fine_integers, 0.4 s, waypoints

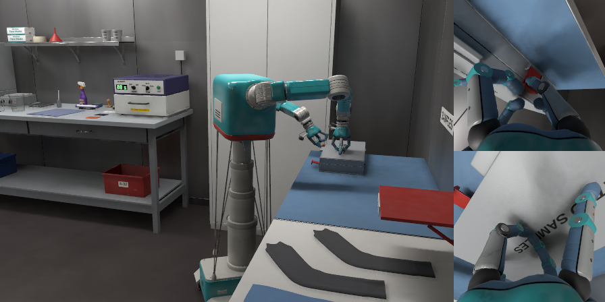R 485 -163 81, 0 1 -100, 87 -50 -1, 0, tips 0 -7 116, 91 0 113, 0 5 116, -93 0 111. L 474 37 57, 50 -27 -82, -72 41 -57, 7, tips 0 1 124, 20 0 91, 0 -20 91, -19 0 91. Base. Camera -548 -2102 628, 21 95 -25, 98 -22 -1
48453,-16324,8078,-27068,-15729,-101,0,0,-742,11628,9099,0,11304,0,506,11628,-9336,0,11114,47371,3653,5681,-13808,23676,-7310,684,0,55,12398,1958,0,9124,0,-1969,9095,-1907,0,9113,0,0,0

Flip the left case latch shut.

48428,-16623,6933,-27113,-15736,-4,1777,0,-1587,12244,9479,0,10920,0,1564,12246,-9497,0,10964,45844,4461,10941,-13785,23628,-7404,39,0,-477,12051,1969,0,9117,0,-1987,9063,-1918,0,9106,-3,-1,1
